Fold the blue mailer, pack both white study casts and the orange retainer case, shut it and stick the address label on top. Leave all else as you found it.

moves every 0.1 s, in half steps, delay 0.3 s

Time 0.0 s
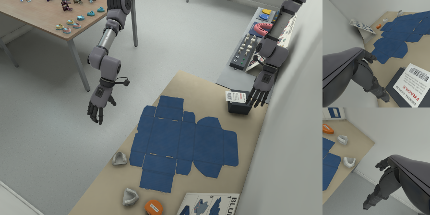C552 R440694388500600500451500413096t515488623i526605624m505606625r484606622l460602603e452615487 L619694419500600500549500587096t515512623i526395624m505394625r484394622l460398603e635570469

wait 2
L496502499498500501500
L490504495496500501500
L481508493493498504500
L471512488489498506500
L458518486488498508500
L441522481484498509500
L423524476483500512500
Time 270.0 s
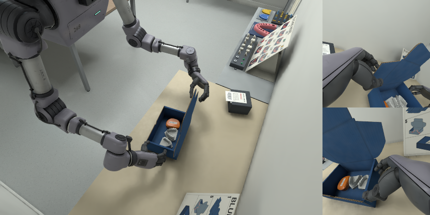C552 R497716354530561573589509456073t525502624i525591625m505590625r485591622l463590609e392665370 L547694415462537415411509544030t515476624i523430625m505430625r487430622l467430609e468663495

Rt479505500
Rt480507500
Rt481508500
Rt481509500
R490520507t481510500
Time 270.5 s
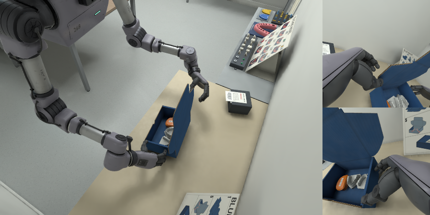C552 R497717354530560574589510455081t524495623i525591625m505590625r485591622l463590609e392665371 L547694415462537415411509544030t515476624i523430625m505430625r487430622l467430609e468663495

R492522507t482511500
hold
Rt481511499
R486524509t481508499
Rt481505499
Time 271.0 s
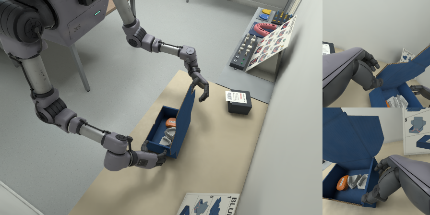C552 R497717354530560574589511455077t524498624i525591625m505590625r485591622l463590609e393665370 L547694415462537415411509544030t515476624i523430625m505430625r487430622l467430609e468663495

R488522508
R491514505495500497500t480503500
R494506502
R497498499497500499500t481502500
R499492498t482501499
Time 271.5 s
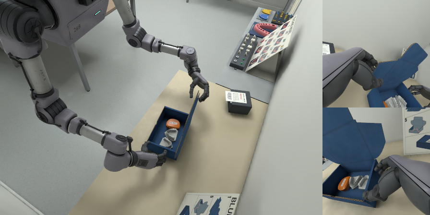C552 R497716354530560574589511455071t525505624i525591625m505590625r485591622l463590609e393665370 L547694415462537415411509544030t515476624i523430625m505430625r487430622l467430609e468663495

R500486500t482501499i500499501
R498484507494498496500t485501498
R500480513494498496500t504498500
R500482513494500496500t511497501
R500488506
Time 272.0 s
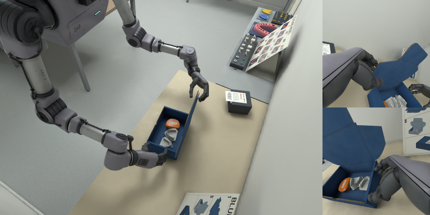C552 R497714354530560574589512455070t507506624i525591625m505590625r485591622l463590609e393666370 L547694416462538415411509544030t515476624i523430625m505430625r487430622l467430609e468663495

R501496502499500498500t506499500
hold
hold
R501518504500498500500
R504532505500496500500
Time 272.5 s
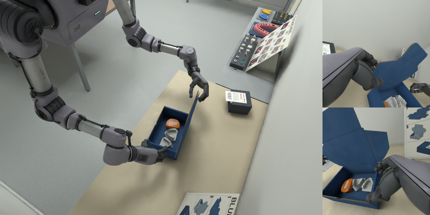C552 R497711356531562572589508455072t514503625i524590626m505590625r485591622l463590609e391666373 L547694416462538415411509544030t515476624i523430625m505430625r487430622l467430609e468663495

R504534505
R502526499
R496526501i500503499
Ri500505499
Rt498506501i501506499
